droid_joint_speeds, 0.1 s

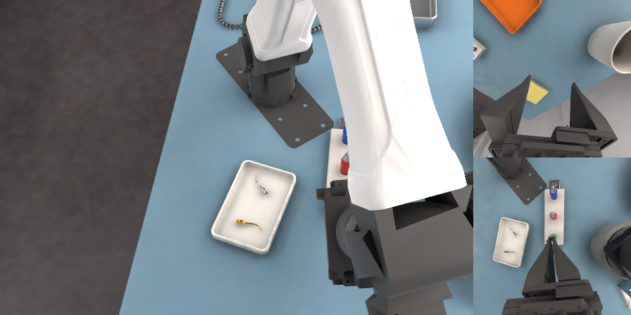R joints 73 24 102 83 84 11, 92 -96 907, -24 -43 -87, -87 49 0, 4. L joints 1 26 75 80 91 1, 397 296 959, -3 2 -100, 0 100 2, 75. Camera 334 140 1470, -24 -50 -83, -85 52 -7

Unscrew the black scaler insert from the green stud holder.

[0.40, 0.05, -0.07, 0.04, 0.31, -0.53, 1.00, 0.00, 0.00, 0.00, 0.00, 0.00, 0.00, 0.00]
